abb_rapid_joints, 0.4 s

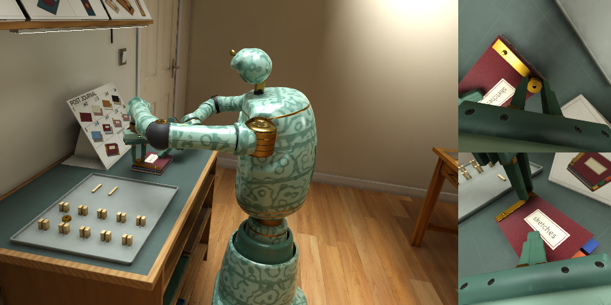R joints 83 50 -90 129 -155 43 30, 491 -45 38, 47 68 -56, 82 -57 0, 0. L joints 103 17 -89 82 -126 110 149, 556 55 51, 0 -1 -100, 87 49 -1, 24. Torso joints 223. Base. Camera 162 1331 632, 3 -93 -37, -99 -7 11
T_ROB_R: MoveAbsJ [82.8,50.3,-89.8,128.5,-154.7,43.2,30.4], vmax, fine, tool0;
T_ROB_R: g_MoveTo 0.0;
T_ROB_L: MoveAbsJ [102.7,17.1,-89.3,82.1,-125.6,109.5,149.1], vmax, fine, tool0;
T_ROB_L: g_MoveTo 24.0;
Set_torso [223.1];
Set_base [0.0,0.0,0.0];

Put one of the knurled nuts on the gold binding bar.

T_ROB_R: MoveAbsJ [82.9,49.8,-90.4,127.8,-154.2,43.6,30.1], vmax, fine, tool0;
T_ROB_R: g_MoveTo 0.3;
T_ROB_L: MoveAbsJ [101.9,16.9,-89.4,81.8,-126.0,108.8,149.3], vmax, fine, tool0;
T_ROB_L: g_MoveTo 0.1;
Set_base [0.1,0.1,0.0];
